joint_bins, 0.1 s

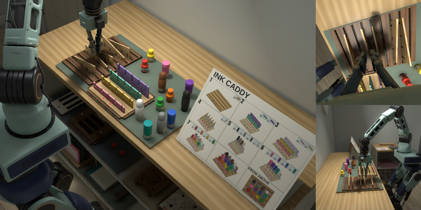R joints -47 42 -21 95 20 46 -74, 481 275 890, 0 0 -100, 100 1 0, 14. Torso joints 370. Base. Camera -274 -828 1910, 51 48 -71, 72 -69 5

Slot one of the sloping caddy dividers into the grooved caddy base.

129 131 130 128 129 125 127 26 128 128 128 128
